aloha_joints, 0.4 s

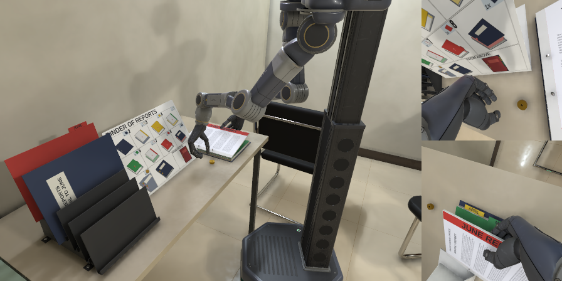R joints 83 -15 -24 79 36 -61 55, 377 -298 66, 76 56 -31, -4 -44 -90, 17, tips 16 32 124, 21 66 125, 4 63 125, -13 62 121, -27 64 109. L joints -14 40 -55 45 17 -79 62, 443 -16 78, -46 14 -88, -88 -22 42, 20, tips 15 -29 124, 21 -64 126, 4 -64 125, -12 -65 122, -28 -67 109. Torso joints 760. Base. Camera 296 1112 739, 9 -88 -47, -100 -10 -1
[-0.248, 0.693, -0.966, 0.786, 0.292, -1.382, 1.087, 0.21, 0.015, -0.029, 0.124, 0.021, -0.064, 0.126, 0.004, -0.064, 0.125, -0.012, -0.065, 0.122, -0.028, -0.067, 0.109, 1.456, -0.261, -0.427, 1.378, 0.624, -1.071, 0.958, 0.18, 0.016, 0.032, 0.124, 0.021, 0.066, 0.125, 0.004, 0.063, 0.125, -0.013, 0.062, 0.121, -0.027, 0.064, 0.109, 0.760, 0.000, 0.000, 0.000]

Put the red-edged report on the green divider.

[-0.248, 0.693, -0.966, 0.786, 0.292, -1.382, 1.087, 0.20, 0.015, -0.030, 0.124, 0.021, -0.065, 0.126, 0.004, -0.064, 0.125, -0.013, -0.065, 0.122, -0.028, -0.067, 0.109, 1.442, -0.280, -0.429, 1.415, 0.545, -1.020, 0.977, 0.16, 0.016, 0.032, 0.124, 0.021, 0.061, 0.125, 0.004, 0.063, 0.125, -0.013, 0.063, 0.121, -0.027, 0.064, 0.109, 0.760, 0.000, 0.000, -0.001]
